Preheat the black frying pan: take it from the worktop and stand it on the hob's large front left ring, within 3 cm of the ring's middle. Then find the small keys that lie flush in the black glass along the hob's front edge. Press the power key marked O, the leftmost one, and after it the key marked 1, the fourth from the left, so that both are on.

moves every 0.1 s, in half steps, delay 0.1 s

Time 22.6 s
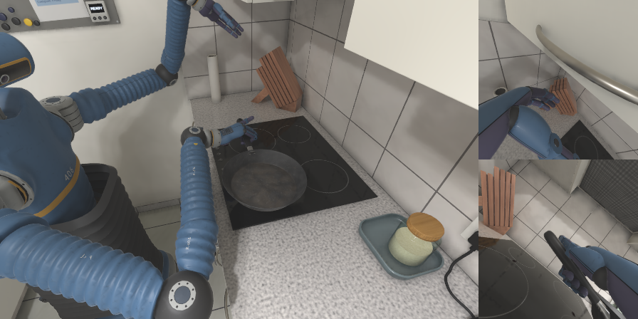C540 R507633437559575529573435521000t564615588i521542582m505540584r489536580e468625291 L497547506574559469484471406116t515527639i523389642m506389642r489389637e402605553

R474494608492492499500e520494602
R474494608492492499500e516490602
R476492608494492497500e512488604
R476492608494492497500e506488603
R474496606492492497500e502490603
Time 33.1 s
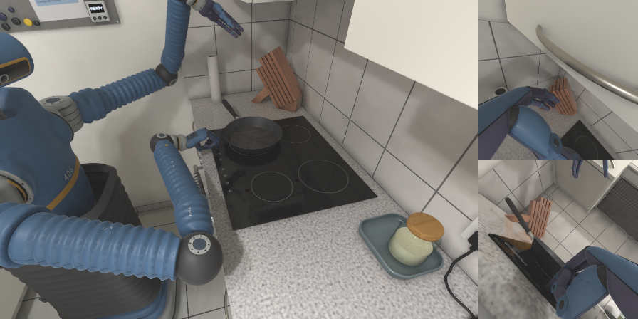C540 R471649453558577528569436533000t522547590i515543642m507534581r491531571e472626315 L497547505574559469484471406116t515527639i523389642m506389642r489389637e402605553

R517466423e492482417
R521486404e482494394
R524498398e475498383
R524504400e469500385
R522504414e469496401
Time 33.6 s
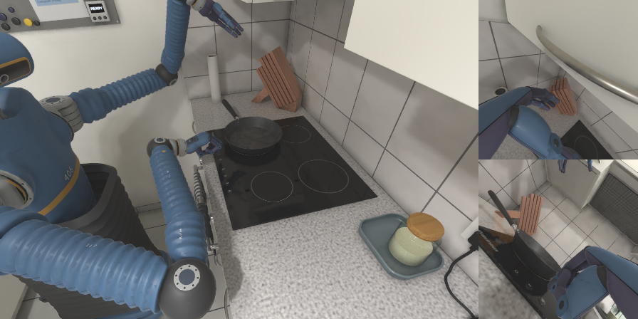C540 R475644433558577528569436533000t522547590i515542642m507534581r491531571e468622293 L497547505574559469484471406116t515527639i523389642m506389642r489389637e402605553

R516502433
R508500459
R502498482
hold
L498496498
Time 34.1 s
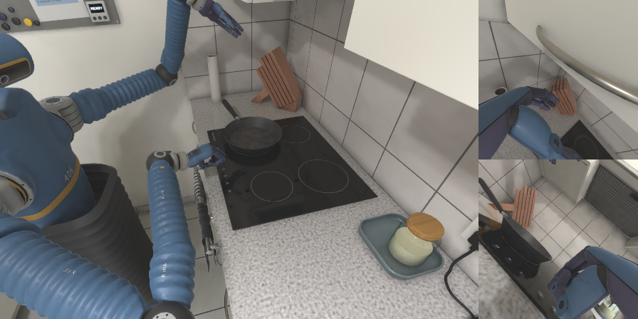C540 R479645419558577528569436533000t522547590i515542642m507534581r491531571e462621275 L497547505574559469484471406116t515527639i523389642m506389642r489389637e402605553

hold
R498502498
R498510498
R498518498
R498520498 L498496496
